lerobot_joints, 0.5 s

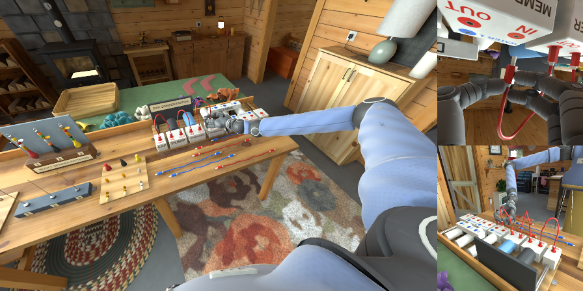R joints 74 53 -107 100 16 -20 -14, 959 -194 145, 85 44 -28, -48 88 -7, 5, tips 0 -17 159, 15 15 161, -15 6 160. Torso joints 757. Base. Head -16 46. Camera 119 -15 761, 67 -20 -71, -28 -96 0
{"j1.pos": 73.8, "j2.pos": 52.6, "j3.pos": -106.8, "j4.pos": 99.7, "j5.pos": 15.6, "j6.pos": -20.3, "j7.pos": -13.7, "grip.pos": 3, "thumb_x.pos": 0.0, "thumb_y.pos": -17.2, "thumb_z.pos": 159.0, "index_x.pos": 15.2, "index_y.pos": 14.9, "index_z.pos": 160.8, "middle_x.pos": -15.2, "middle_y.pos": 6.1, "middle_z.pos": 160.0, "t1.pos": 756.7, "forward.pos": 0.0, "left.pos": 0.0, "turn_left.pos": 0.0, "pan.pos": -16.0, "tilt.pos": 45.9}

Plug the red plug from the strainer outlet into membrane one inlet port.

{"j1.pos": 73.8, "j2.pos": 52.6, "j3.pos": -106.8, "j4.pos": 99.5, "j5.pos": 15.6, "j6.pos": -20.2, "j7.pos": -13.6, "grip.pos": 0, "thumb_x.pos": 0.0, "thumb_y.pos": -12.7, "thumb_z.pos": 156.5, "index_x.pos": 15.2, "index_y.pos": 11.0, "index_z.pos": 159.2, "middle_x.pos": -15.2, "middle_y.pos": 3.9, "middle_z.pos": 158.8, "t1.pos": 756.7, "forward.pos": 0.0, "left.pos": -0.1, "turn_left.pos": 0.0, "pan.pos": -16.0, "tilt.pos": 45.9}
